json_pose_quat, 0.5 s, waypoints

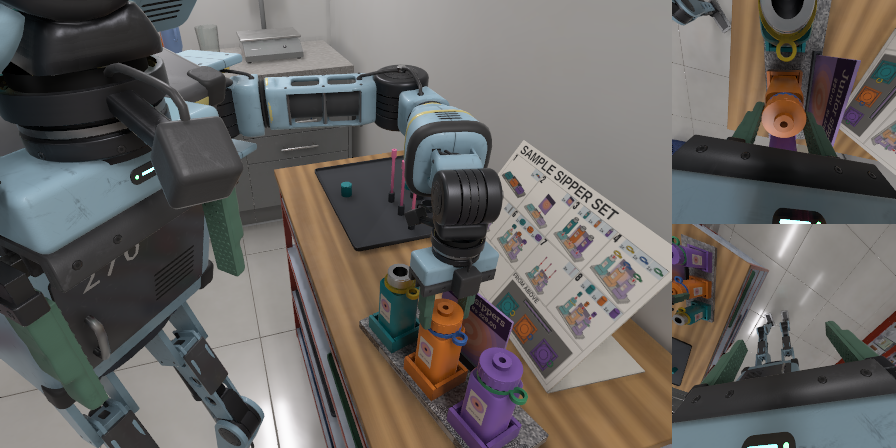R 395 -175 458, 0 0 -100, 0 -100 0, 110. L 505 181 170, 0 -1 -100, 69 73 0, 54. Base. Camera 587 -290 658, -40 71 -57, 88 48 -2
{"right": {"position": [0.395, -0.175, 0.458], "rotation": [0.001, -1.000, 0.000, -0.001], "gripper": 0.110}, "left": {"position": [0.505, 0.181, 0.170], "rotation": [0.001, 0.370, 0.929, -0.003], "gripper": 0.054}, "base": [0.000, 0.000, 0.000]}

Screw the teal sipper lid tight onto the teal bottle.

{"right": {"position": [0.395, -0.174, 0.458]}, "left": {"position": [0.505, 0.182, 0.170], "rotation": [0.001, 0.382, 0.924, -0.003], "gripper": 0.066}}
